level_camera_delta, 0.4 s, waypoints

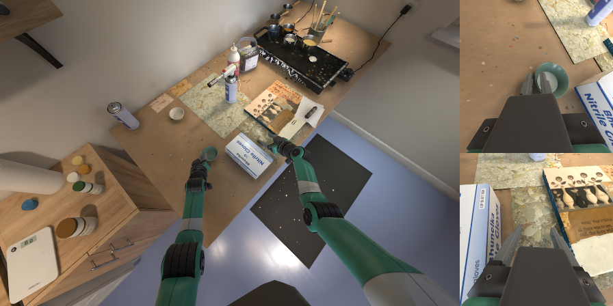R 185 728 366, -39 66 65, 86 0 51, 60. L -134 728 265, -5 68 73, 85 -36 38, 15. Base. Camera 755, 0 93 36, 100 0 0

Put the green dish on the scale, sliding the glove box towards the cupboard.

R500500500 L500500500500498500485 B500500500
